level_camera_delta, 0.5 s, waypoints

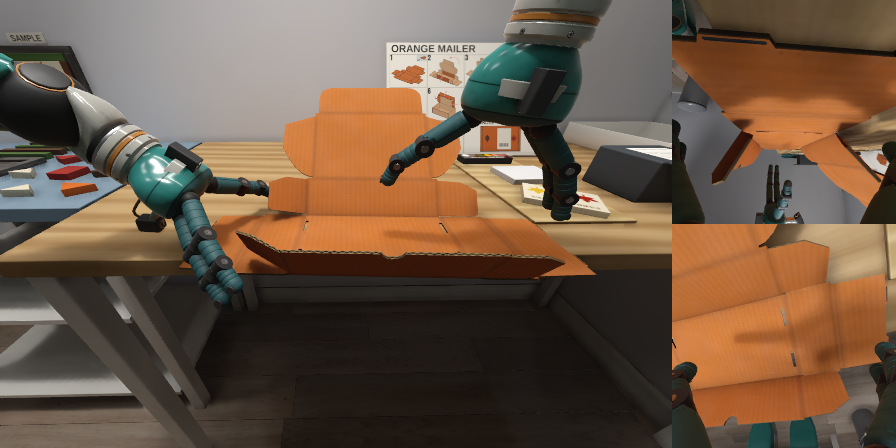R 155 126 261, -8 99 10, 98 10 -19, 126, tips 0 -95 132, 12 94 134, -12 93 134. L -94 178 262, 77 64 3, -1 -3 100, 126, tips 0 102 126, 12 -102 129, -12 -102 129. Base. Head 0 32. Camera 998, 0 53 85, 100 0 0

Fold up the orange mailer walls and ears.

R473572518514477486500t500500500i500500500m500501499 L500500500t500500500i500500500m500500500 B500500500
